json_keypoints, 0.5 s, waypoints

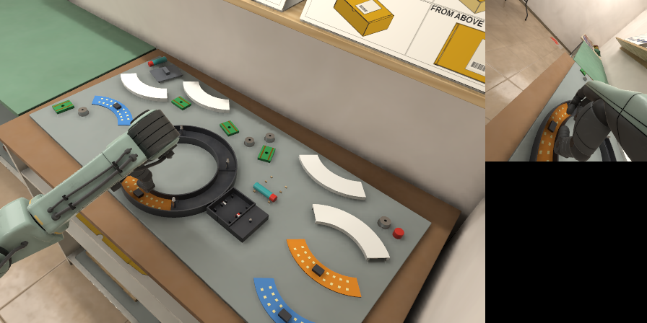R 706 -39 829, 15 0 -99, -1 100 0, 16, tips 22 31 129, 23 81 130, 8 52 89, -13 48 80. Base. Camera 421 -595 1510, 53 45 -72, 68 -73 5
{"arm": {"points": [688.1, -39.7, 947.2, 706.3, -57.2, 828.5, 705.9, -21.2, 828.6], "thumb": [22.2, 31.4, 129.0], "index": [22.9, 81.1, 130.4], "middle": [8.0, 52.0, 89.2], "ring": [-13.0, 48.2, 79.6]}, "base": [0.0, 0.0, 0.000]}

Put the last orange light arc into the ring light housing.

{"arm": {"points": [688.4, -38.4, 947.2, 706.6, -56.0, 828.6, 706.2, -19.8, 828.6], "thumb": [22.2, 31.3, 129.1], "index": [22.8, 81.1, 130.3], "middle": [8.0, 52.0, 89.1], "ring": [-13.4, 48.3, 78.9]}, "base": [54.0, 2.9, 0.112]}
